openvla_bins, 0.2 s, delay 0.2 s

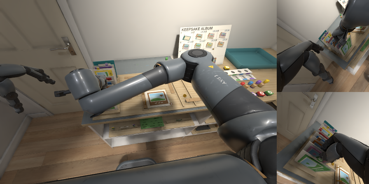R -187 2 506, -1 57 82, -13 -82 56, 0, tips 16 40 123, 24 55 124, 6 56 124, -13 40 61. L -336 4 335, -1 62 79, -21 77 -60, 96, tips 17 13 122, 29 -106 123, 6 -107 125, -18 -107 121. Base. Head -8 52. Camera 574, 0 -62 -79

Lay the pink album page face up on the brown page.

128 121 118 128 128 128 0 128 128 128 128 128 128 128 128 128 128 128 128 128 128 128 128 128 128 255 128 128 128 128 128 128 128 128 128 128 128 128 128 128 128 128 128
